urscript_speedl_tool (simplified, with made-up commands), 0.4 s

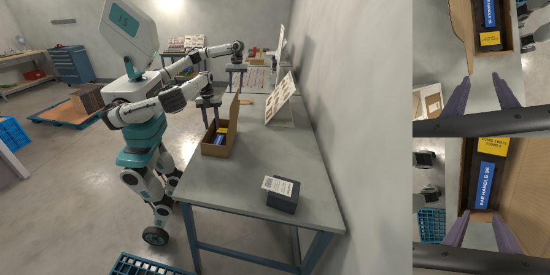R 0 533 877, 9 99 -14, 95 -13 -28, 50. L 158 449 1155, -6 98 -21, -97 -1 24, 50. Base. Camera 699, -4 57 82, 100 6 0

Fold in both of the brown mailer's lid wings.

right: speedl(in_tool([-0.224, 0.012, -0.058, 0.10, 0.29, 0.00]), a=5)
right: rq_move(155)
left: speedl(in_tool([-0.015, -0.057, 0.079, 0.00, -0.34, 0.07]), a=5)
left: rq_move(156)
set_base([0.000, 0.000, 0.000])
